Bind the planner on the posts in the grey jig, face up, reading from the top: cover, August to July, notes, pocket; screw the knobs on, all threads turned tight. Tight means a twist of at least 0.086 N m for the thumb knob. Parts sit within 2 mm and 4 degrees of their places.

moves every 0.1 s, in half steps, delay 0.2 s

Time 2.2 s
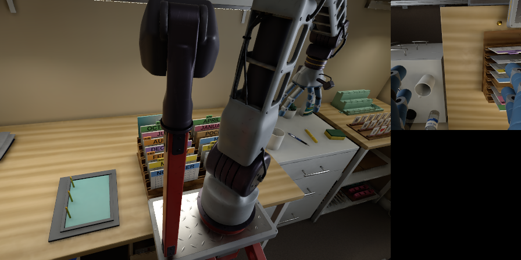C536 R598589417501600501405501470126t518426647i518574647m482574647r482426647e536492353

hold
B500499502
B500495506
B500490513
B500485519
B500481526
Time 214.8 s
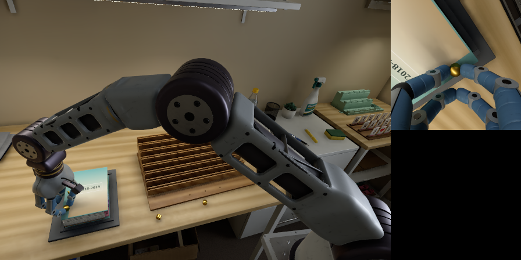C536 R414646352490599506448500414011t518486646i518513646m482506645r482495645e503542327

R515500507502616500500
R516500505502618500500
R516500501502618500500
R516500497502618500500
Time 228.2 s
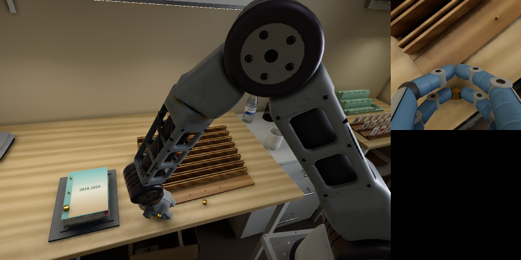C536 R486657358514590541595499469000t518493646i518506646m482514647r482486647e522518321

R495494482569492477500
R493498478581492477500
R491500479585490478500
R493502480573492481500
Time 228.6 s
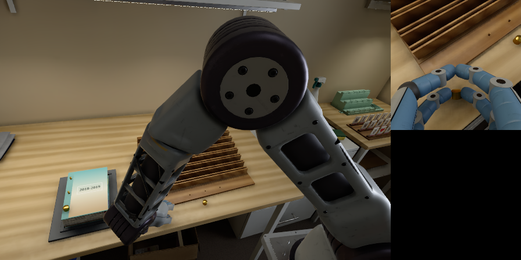C536 R485655356522565573596499472000t518493646i518506646m482514647r482486647e508531306

R497504484557494486500
R499506490541496489500
R502508496528498492500
R500508498520498495500
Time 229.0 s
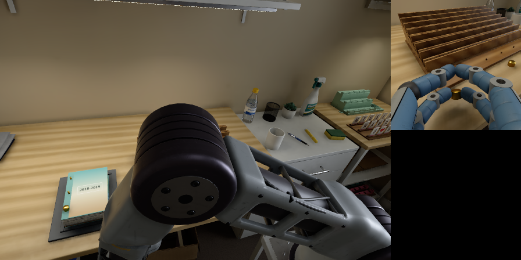C536 R484654352523517596597500477000t518493646i518506646m482514647r482486647e495552295

R500508498516498497500
R500512498512498497500
R502516500508500497500
R500516500
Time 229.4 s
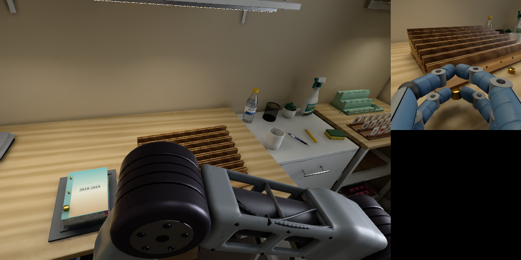C536 R484655352522506597598500478000t518493646i518506646m482514647r482486647e491560293

R500512500
hold
hold
hold
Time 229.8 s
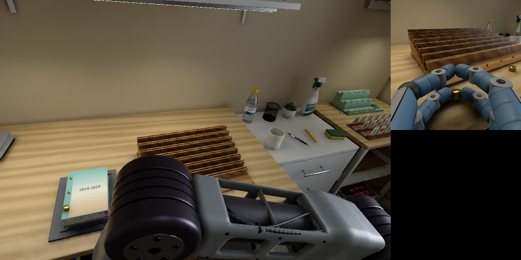C536 R484658352522503598598500478000t518493646i518506646m482514647r482486647e490564293

Rt500500499i500498499m500494498r500506498
Rt500495500i500505500m500499498r500501498
Rt500488501i500512501m500506499r500494499
Rt500486501i500515501m500508499r500492499
Rm500508500r500492500
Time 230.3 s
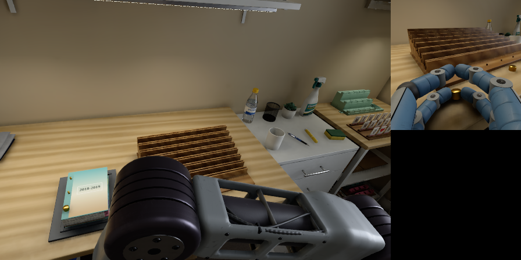C536 R484658352522503598598500478002t518490646i518508646m482514647r482486647e490564293

Rm500504500r500495500
Rt500499500r500498500
hold
R500494500496500500500
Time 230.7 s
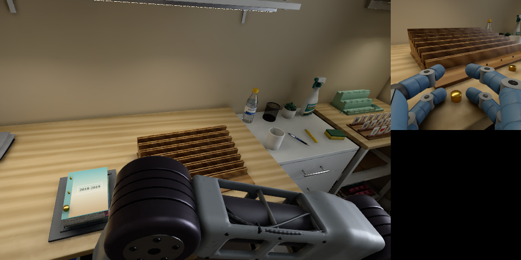C536 R484658352522503598598500478028t518478647i518522647m482522646r482478646e490564293

R500484502488500503500
R502474504474500506500
R503470508458500509500
R501472510447508520500
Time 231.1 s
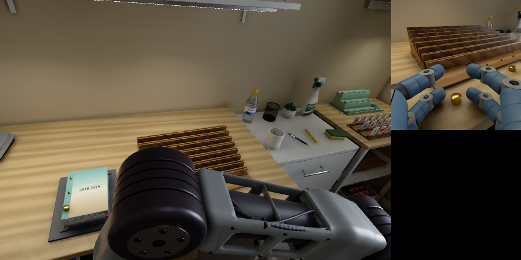C536 R484655352522513597598499478028t518478647i518522647m482522646r482478646e493555294

R499480508440524534500
R496486506437540544500
R494492504439550550500
R492496503441556552500
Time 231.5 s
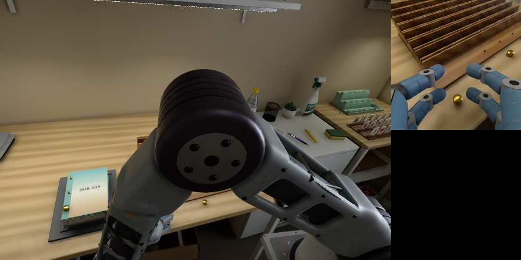C536 R484652353527563573589512457028t518478647i518522647m482522646r482478646e508531305

R492498503443558552500
R492498503443560554500
R494502502445560554500
R496502502451556551500
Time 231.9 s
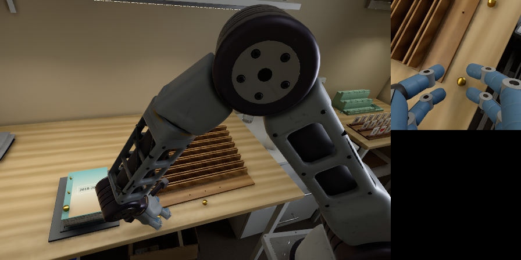C536 R482652353520592534561516422028t518478647i518522647m482522646r482478646e522518320

R496502500459550545500
R498502500470540534500
R500504502482528523500
R500502500489516513500
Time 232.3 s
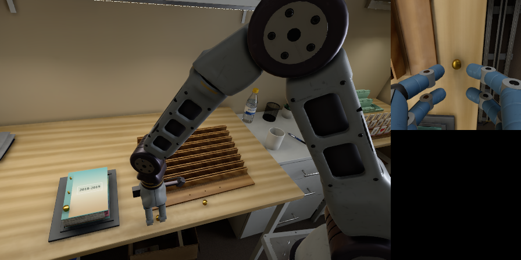C536 R480653352492600501522503402028t518478647i518522647m482522646r482478646e533512330

hold
hold
hold
hold
